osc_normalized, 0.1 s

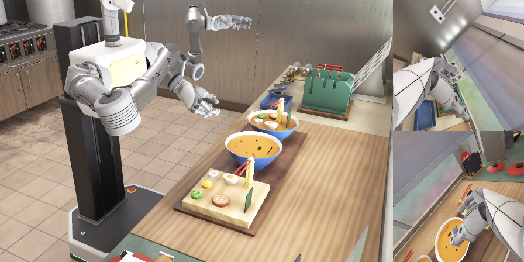R 560 -83 258, 70 56 -46, 52 -83 -21, 27, tips 14 19 124, 17 79 123, 6 48 80, -11 43 71. L 403 522 418, 99 -11 -10, -11 -99 -2, 104, tips 9 10 133, 25 -112 135, 6 -113 135, -11 -113 131. Base. Camera 1031 -1149 762, -41 79 -46, 89 46 0

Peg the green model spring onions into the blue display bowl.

[0.007, -0.065, -0.054, -0.019, 0.066, -0.085, 0.47, 0.001, -0.015, -0.011, -0.004, 0.028, 0.012, 0.000, -0.006, 0.007, 0.000, 0.003, 0.006, 0.000, 0.000, 0.000, 0.000, 0.000, 0.000, -1.00, 0.000, 0.000, 0.000, 0.000, 0.000, 0.000, 0.000, 0.000, 0.000, 0.000, 0.000, 0.000, 0.000, 0.000, 0.000]
